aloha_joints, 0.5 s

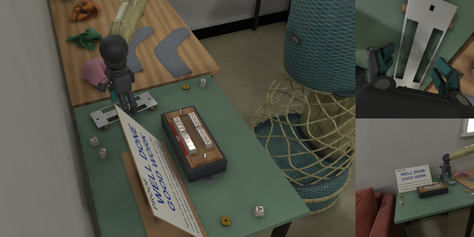R joints 107 20 62 80 110 72 42, 862 -24 33, 0 0 -100, 18 -98 0, 94. Torso joints 486. Camera 973 863 822, -24 -67 -70, -94 35 -2
[1.862, 0.349, 1.080, 1.389, 1.927, 1.250, 0.737, 0.84, 0.486]

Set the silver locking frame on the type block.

[1.852, 0.348, 1.075, 1.389, 1.920, 1.239, 0.739, 0.84, 0.486]
